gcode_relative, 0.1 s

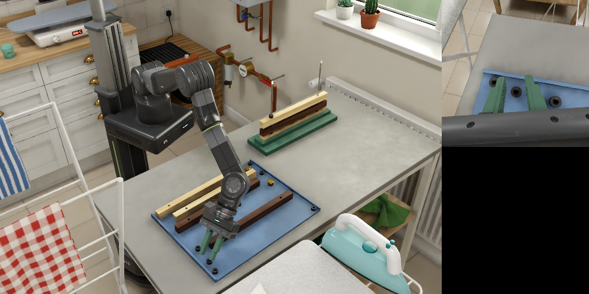R 665 -450 51, -2 -67 -74, -100 3 0, 27. Base. Camera 1261 -1156 1146, -48 64 -60, 82 57 -4

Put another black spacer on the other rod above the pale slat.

G91 G1 X-0.3 Y1.1 Z0.2
